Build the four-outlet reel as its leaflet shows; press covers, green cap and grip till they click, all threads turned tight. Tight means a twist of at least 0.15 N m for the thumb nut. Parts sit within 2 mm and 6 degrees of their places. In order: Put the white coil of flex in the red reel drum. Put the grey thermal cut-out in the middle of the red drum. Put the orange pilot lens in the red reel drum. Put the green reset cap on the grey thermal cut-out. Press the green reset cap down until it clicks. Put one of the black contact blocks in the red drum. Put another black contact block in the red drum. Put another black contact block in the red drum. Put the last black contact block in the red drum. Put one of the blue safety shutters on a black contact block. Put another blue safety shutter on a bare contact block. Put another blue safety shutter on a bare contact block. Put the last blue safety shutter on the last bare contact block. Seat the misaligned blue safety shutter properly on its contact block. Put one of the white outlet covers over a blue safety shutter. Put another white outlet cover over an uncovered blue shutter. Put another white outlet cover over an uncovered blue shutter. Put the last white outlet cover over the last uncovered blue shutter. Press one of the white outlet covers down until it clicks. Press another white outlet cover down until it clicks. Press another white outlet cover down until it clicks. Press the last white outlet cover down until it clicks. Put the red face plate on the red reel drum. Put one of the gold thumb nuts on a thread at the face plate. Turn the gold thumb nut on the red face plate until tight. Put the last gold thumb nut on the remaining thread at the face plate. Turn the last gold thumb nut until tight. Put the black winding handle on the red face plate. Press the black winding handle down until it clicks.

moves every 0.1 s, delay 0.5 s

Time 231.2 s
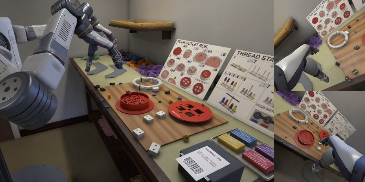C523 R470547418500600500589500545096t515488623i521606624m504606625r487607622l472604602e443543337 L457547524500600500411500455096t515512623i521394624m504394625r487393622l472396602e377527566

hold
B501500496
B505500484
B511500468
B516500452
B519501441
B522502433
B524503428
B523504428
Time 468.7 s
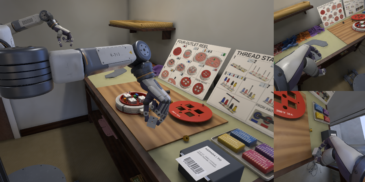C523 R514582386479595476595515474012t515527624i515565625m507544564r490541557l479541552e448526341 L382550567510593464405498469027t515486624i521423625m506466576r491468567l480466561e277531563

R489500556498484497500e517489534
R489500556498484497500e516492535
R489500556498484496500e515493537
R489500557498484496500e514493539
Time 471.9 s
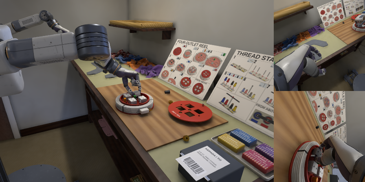C523 R501592461535584459588485545013t515527624i515565625m507545563r490543556l478542551e468522392 L382550567510593464405498469027t515486624i521423625m506466576r491468567l480466561e277530563

R501501500502500506500
hold
hold
Rt501515496i502485495
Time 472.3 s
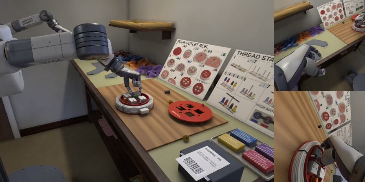C523 R501593461524589461589495545013t515527624i515565625m507545563r490543556l478542551e468521390 L382550567510593464405498469027t515486624i521423625m506466576r491468567l480466561e277530563

Rt501505499i501495499
Rt500499500i500501500
Rt500497500i500503500
Rt500496500i500504500
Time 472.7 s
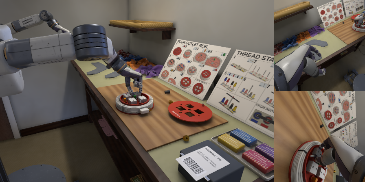C523 R501593461520591463589499545013t515527624i515565625m507545563r490543556l478542551e468522389 L382550567510593464405498469027t515486624i521423625m506466576r491468567l480466561e277530563

hold
Rm500499502r500499502l500499501
Ri500501500m500499506r500498504l500499504
R500499500m500498507r501497505l501498506
R500493500m500499507r500499506
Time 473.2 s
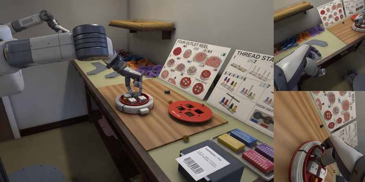C523 R501593461520591463589499545017t515525624i515568625m507545563r490543556l478542551e468522389 L382550567510593464405498469027t515486624i521423625m506466576r491468567l480466561e277530563

R500485500m500500505l500500502
R500481500m500501504r500500504l500500502
R500482500r500500502
R500489499r500500502l501499503
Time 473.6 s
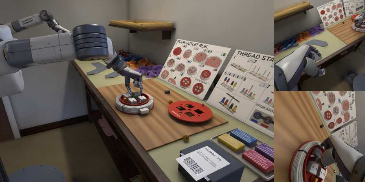C523 R501593461520591463589499545020t515522624i515571626m507544567r490541559l478540553e468522389 L382550567510593464405498469027t515486624i521423625m506466576r491468567l480466561e277530563

Rl501500502
R500499500r500500501
hold
hold
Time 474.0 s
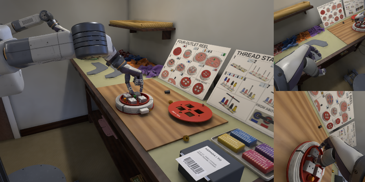C523 R501588461520591463589499545020t515522624i515571626m507543573r490540564l478540557e467519388 L382550567510593464405498469027t515486624i521423625m506466576r491468567l480466561e277530563

Rt505502500i500503500m499500501
Rt529516498i500522499m499500514r500499507l500500501
Rt548536485i501548490m497529546r499507532l499500516
Rt547554468i506559479m497581545r494547553l492520540
Rt521562456i509546477m499602516r494592534l483562538
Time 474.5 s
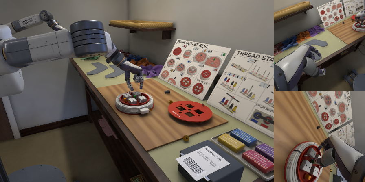C523 R501586461520591463589499545020t515522624i515571626m507544574r490540566l479539559e467519387 L382550567510593464405498469027t515486624i521423625m506466576r491468567l480466561e277530563

Rt494552460i509527481m501579487r494592504l480578513
Rt484531477i506511490l486563488
Rt492510493i502501500m500508494r499519487l496523488
Rt497494506i495478518m499479513r500495503l499506494
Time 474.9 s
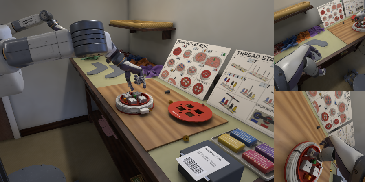C523 R501586461520591463589499545024t562553612i517615618m504569620r489547599l479540577e467519387 L382550567510593464405498469027t515486624i521423625m506466576r491468567l480466561e277530563

Rt495479512i491445529m499431515r502458516l502482510
Rt484465512i492420522m501403482r505414498l511442508
Rt472456503i497429508m503422455r506414462l518424481
Rt472463495i501458498m502463454r505446451l515442463
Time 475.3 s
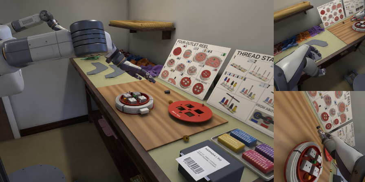C523 R501586461520591463589499545026t558603574i526641600m504648608r483638604l459618590e467519387 L382550567510593464405498469027t515486624i521423625m506466576r491468567l480466561e277530563

Rt480474496i501483496l510477462
Rt489487495i500496499m500499492l504497481
Rt495496498i500496499r500499494l501500493
R500500499503498500500t498498499i500498499r500500495
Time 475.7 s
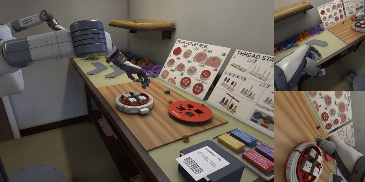C523 R501586461520591463589499545000t543571587i516565628m505551599r488556605l468561599e467519387 L382550567510593464405498469027t515486624i521423625m506466576r491468567l480466561e277530563

R500500497509495501500t499499499
R500499495514492501500t498499499l500500499
R500499494516491501500i500499500
R499499495517491501500i500498500e492509463
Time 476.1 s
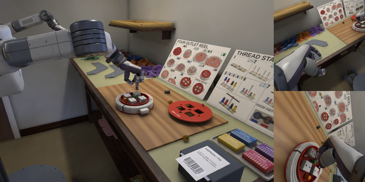C523 R501586461520591463589499545000t523545581i517549625m506544575r490540570l478538561e467519387 L382550567510593464405498469027t515486624i521423625m506466576r491468567l480466561e277530563

R499499496517491501500i500499500e490509463
R500499496517491501500i500501500
R500500495517491501500i500501500
R500500495517491501500
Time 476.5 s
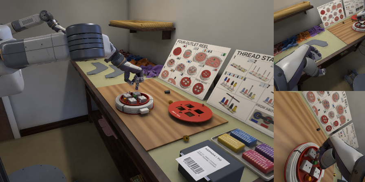C523 R502586460522595479585492552000t521544581i517548624m506544574r490540566l478538560e465521376 L382550567510593464405498469027t515486624i521423625m506466576r491468567l480466561e277530563

R500501496516491501500
R500502496515492501500i500502501
R501504496512494500500i500502501
R500505497508496500500
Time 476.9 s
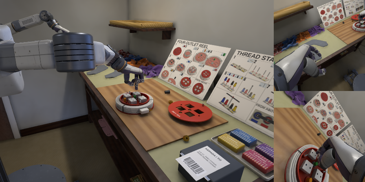C523 R501585460522598503579481559000t521544580i518546624m506544574r490540566l478538559e461525362 L382550568510593464405498469027t515486624i521423625m506466576r491468567l480466561e277530563

R500503499504498500500
hold
hold
hold
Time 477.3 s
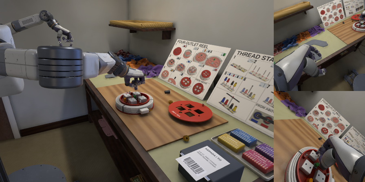C523 R501586459519595524572469562000t521544580i518546624m506544574r490540566l478538559e456531352 L382550567510593464405498469027t515486624i521423625m506466576r491468567l480466561e277530563

hold
R500505500
R500510501
R500511501
R500509500
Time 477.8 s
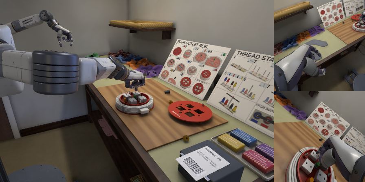C523 R501587459519594528571467562000t521544580i518547624m506544574r490540566l478538559e455532351 L382550567510593464405498469027t515486624i521423625m506466576r491468567l480466561e277530563

R500508500
R499509500i499501500
R499512500500500501500
R500515500
R501516500
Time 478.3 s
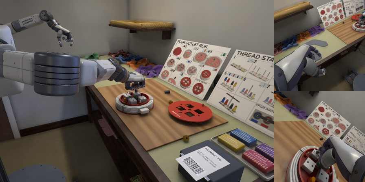C523 R501590459519594528571467562000t521544580i518547624m506544574r490540566l478538559e456533351 L382550567510593464405498469027t515486624i521423625m506466576r491468567l480466561e277530563

R500517499i500501500
hold
hold
R500513500
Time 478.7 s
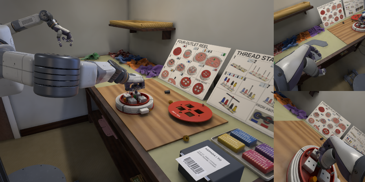C523 R501591459520594529571466562000t521544580i517547624m506544574r490540566l478538559e456534351 L382550567510593464405498469027t515486624i521423625m506466576r491468567l480466561e277530563

R500508500e501497503
R500503500e501495502
R500498500e500495500
R500492500e499495498
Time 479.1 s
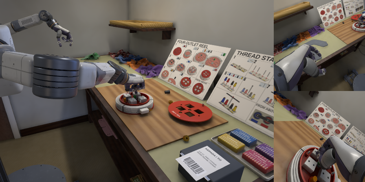C523 R501591459520593530571465561000t521544580i517547624m506544574r490540566l478538559e456535351 L382550567510593464405498469027t515486624i521423625m506466576r491468567l480466561e277530563

R500487500e499494499
R500488500i500501500e499494498
hold
R500499500i500501500
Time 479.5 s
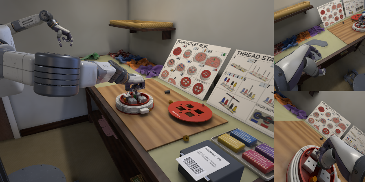C523 R501591459519594529571467562000t521544580i518546624m506544574r490540566l478538559e456533351 L382550568510593464405498469027t515486624i521423625m506466576r491468567l480466561e277530563

Ri499503501
hold
R497499498500499500500i500502501
R492499495500495500500i500502501
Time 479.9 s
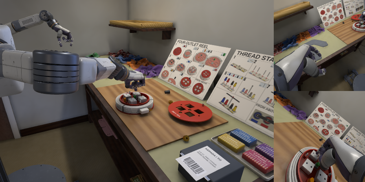C523 R501587459518594528571467562000t521544580i518545623m506544574r490540566l478538559e456531351 L382550567510593464405498469027t515486624i521423625m506466576r491468567l480466561e277530563

R486498491500491500500
R480497488500487500500
R477498488500486500500
R479501489501487500500
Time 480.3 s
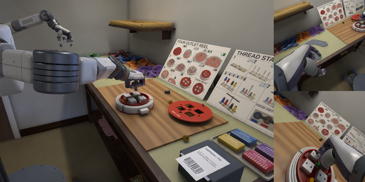C523 R501587459518594528571467562000t521544580i517546624m506544574r490540566l478538559e455531351 L382550567510593464405498469027t515486624i521423625m506466576r491468567l480466561e277530563

R485506493501490500500
R493510496
R498512498
R500511500
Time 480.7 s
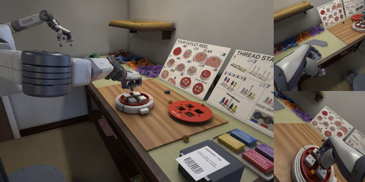C523 R494586455514594531561467572000t521544580i518547624m506544574r490540566l478538559e451531344 L382550567510593464405498469027t515486624i521423625m506466576r491468567l480466561e277530563

R500509500
R500508500
R500510499
R501514500499500501500i499501500
